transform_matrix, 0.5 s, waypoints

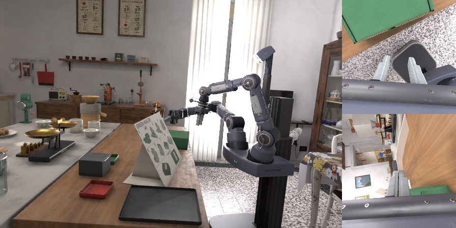R 570 -362 137, 82 53 -21, -18 -11 -98, 0. L 387 -109 164, 10 -6 -99, -72 -69 -3, 36. Base. Camera 979 1441 463, -24 -96 -15, -97 24 6
right matrix: 0.545 -0.180 0.819 0.570 -0.838 -0.111 0.534 -0.362 -0.006 -0.977 -0.211 0.137; gripper: 0.000
left matrix: 0.684 -0.723 0.097 0.387 -0.720 -0.691 -0.064 -0.109 0.113 -0.026 -0.993 0.164; gripper: 0.036
base: 0.000 0.000 0.000

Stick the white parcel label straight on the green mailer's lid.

right matrix: 0.743 -0.139 0.655 0.478 -0.669 -0.151 0.727 -0.232 -0.002 -0.979 -0.205 0.140
left matrix: 0.885 -0.440 0.149 0.516 -0.436 -0.898 -0.062 -0.141 0.161 -0.010 -0.987 0.167
